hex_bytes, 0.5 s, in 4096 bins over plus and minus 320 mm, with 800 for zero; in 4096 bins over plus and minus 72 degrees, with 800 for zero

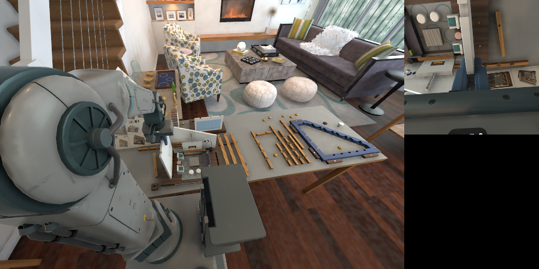R -173 481 375, -1 100 6, -99 0 -11, 8. Base. Head -97 49. Camera 741, 0 75 66, 100 0 0

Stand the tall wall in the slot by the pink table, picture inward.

7F87FA82E800800800FFF800800800800800
